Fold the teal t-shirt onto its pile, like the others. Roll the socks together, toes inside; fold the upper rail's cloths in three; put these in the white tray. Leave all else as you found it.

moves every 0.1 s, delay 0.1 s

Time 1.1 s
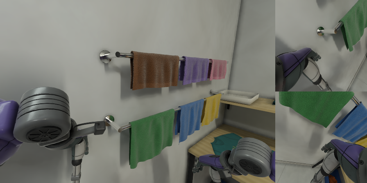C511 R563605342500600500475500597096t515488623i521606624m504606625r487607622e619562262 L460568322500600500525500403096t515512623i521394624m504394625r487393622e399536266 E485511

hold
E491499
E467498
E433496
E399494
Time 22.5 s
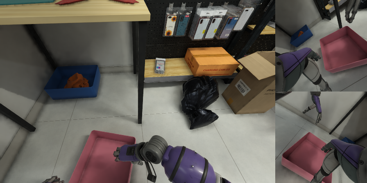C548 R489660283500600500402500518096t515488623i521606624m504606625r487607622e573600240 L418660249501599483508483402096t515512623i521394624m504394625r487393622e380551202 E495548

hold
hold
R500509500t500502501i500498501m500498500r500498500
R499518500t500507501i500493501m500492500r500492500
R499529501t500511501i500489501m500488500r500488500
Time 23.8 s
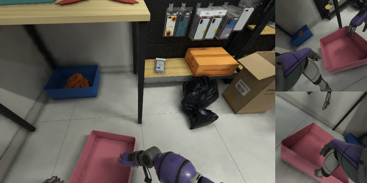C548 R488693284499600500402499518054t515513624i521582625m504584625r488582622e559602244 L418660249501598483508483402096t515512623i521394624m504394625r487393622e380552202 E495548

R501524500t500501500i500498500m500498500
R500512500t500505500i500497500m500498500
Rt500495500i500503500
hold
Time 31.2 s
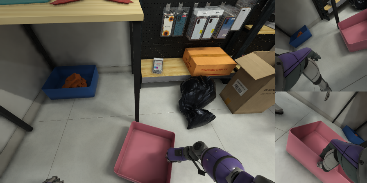C548 R549701293500600500402500518000t516537623i520550624m506548625r487547621e576596247 L417660249501598483508483402096t515512623i521394624m504394625r487393622e379552202 E495548

B496472500
B495468500
B495466500
B494465500
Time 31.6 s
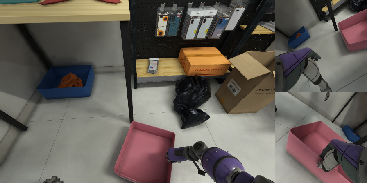C548 R550701292500600500402500518000t516537623i520550624m506548625r487547621e576596247 L418660249501598483508483402096t515512623i521394624m504394625r487393622e378552202 E495548

B494463500
B494461500
B494461500
B494460500
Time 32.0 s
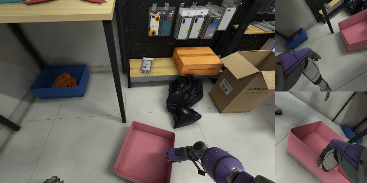C548 R550701292500600500402500518000t516537623i520550624m506548625r487546621e576596247 L418660249501598483508483402096t515512623i521394624m504394625r487393622e378552202 E495548

B494460500
B494460500
B494462500
B494463500
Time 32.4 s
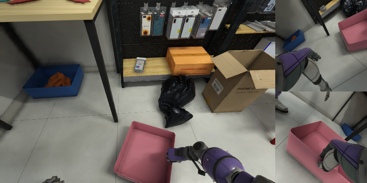C548 R550701293500600500402500518000t516537623i520550624m506548625r487546621e576596247 L418660249501598483508483402096t515512623i521394624m504394625r487393622e378552202 E495548

B495464500
B495466500
B495468500
B495471500
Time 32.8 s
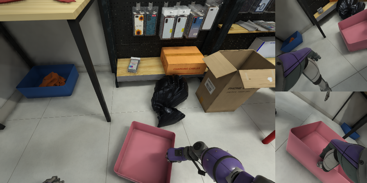C548 R550701293500600500402500518000t516537623i520550624m506548625r487546621e578596247 L418660249501598483508483402096t515512623i521394624m504394625r487393622e380552202 E495548

B496474500
B497478500
Rt500527488i499483491m499491495 B497481500
B498485500
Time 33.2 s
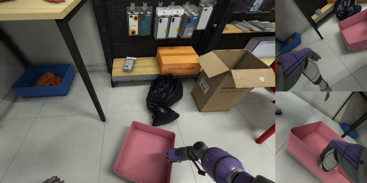C548 R549701293500600500402500518000t516537623i520550624m505548625r487546621e576596247 L417660249501598483508483402096t515512623i521394624m504394625r487393622e379552202 E495548

B498489500
Rm503494497 B499493500
R500499500
hold
